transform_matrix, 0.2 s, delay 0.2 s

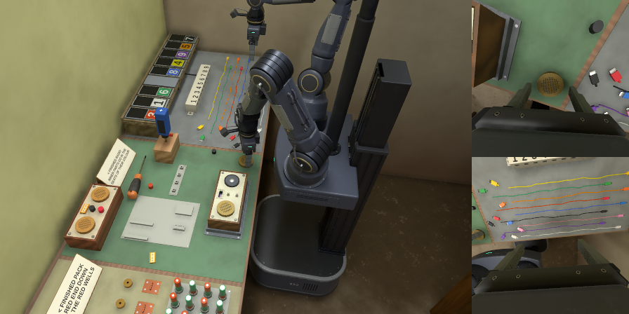R 323 -307 1092, 0 0 -100, 0 -100 0, 110. L 287 84 859, 0 0 -100, 32 -95 0, 76. Base. Camera 177 1069 1890, 10 -68 -72, -99 -17 2
right matrix: 1.000 0.000 -0.002 0.323 0.000 -1.000 0.001 -0.307 -0.002 -0.001 -1.000 1.092; gripper: 0.110
left matrix: 0.948 0.318 -0.002 0.287 0.318 -0.948 -0.001 0.084 -0.002 0.000 -1.000 0.859; gripper: 0.076
base: 0.000 0.000 0.000

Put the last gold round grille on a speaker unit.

right matrix: 1.000 0.000 -0.003 0.323 0.000 -1.000 0.001 -0.307 -0.003 -0.001 -1.000 1.092
left matrix: 0.948 0.318 -0.001 0.287 0.318 -0.948 -0.002 0.083 -0.001 0.001 -1.000 0.839
